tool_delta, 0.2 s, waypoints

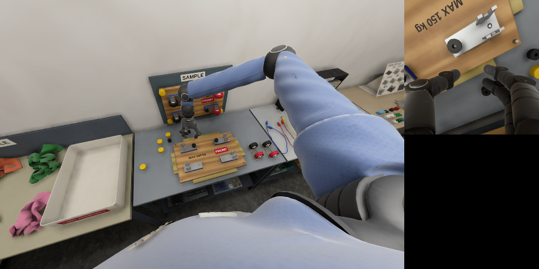R -83 782 589, 0 100 0, -96 0 28, 45, tips 0 -34 176, 15 33 178, -15 33 178. Camera 865, 0 79 61, 100 0 0

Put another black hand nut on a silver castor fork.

R460525508500499438499t500501500i500500500m500500500
